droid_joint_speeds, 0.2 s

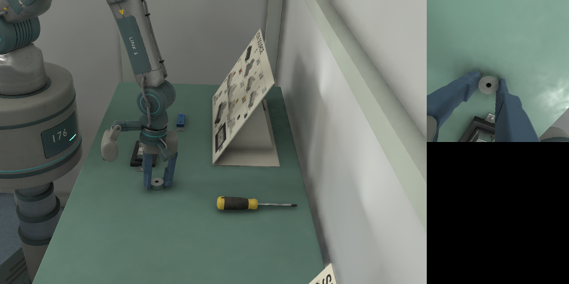R joints 3 46 116 -11 23 -124, 488 -45 837, -8 -7 -99, -76 -64 11, 35. Torso joints 246. Camera 1051 -894 1601, -35 77 -53, 90 43 3

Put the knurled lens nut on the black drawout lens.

[0.00, -0.05, 0.01, 0.01, 0.03, -0.02, 0.72, 0.000]
